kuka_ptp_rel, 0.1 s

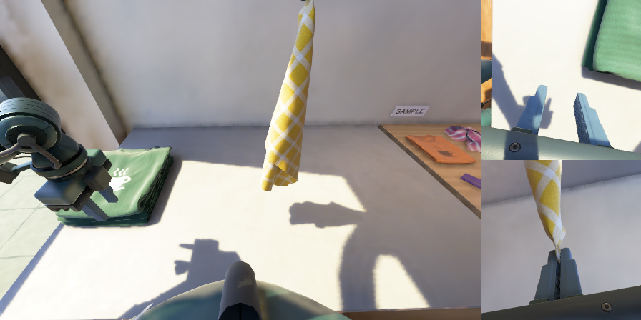R joints 125 31 -76 93 -98 94 -124, 509 -109 1351, 74 7 -67, -10 100 0, 2. L joints 66 73 -58 130 -91 100 144, 347 292 998, 5 0 -100, 100 0 5, 34. Torso joints 403. Base. Head 0 41. Camera 113 0 1339, 75 0 -66, 0 -100 0

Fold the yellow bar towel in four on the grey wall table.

R: GRIP(3.1)
